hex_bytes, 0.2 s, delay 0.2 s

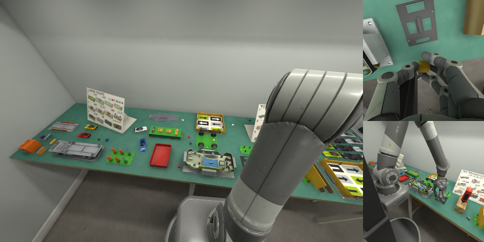R 449 710 281, 8 100 -3, 93 -9 -35, 23, tips 0 -23 176, 30 3 176, 0 24 179, -30 5 176. Base. Camera 810, 0 71 70, 100 0 0

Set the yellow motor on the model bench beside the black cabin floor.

7DD7D08B37FF8067F3F1A800800800800800800800800800800800800800800800
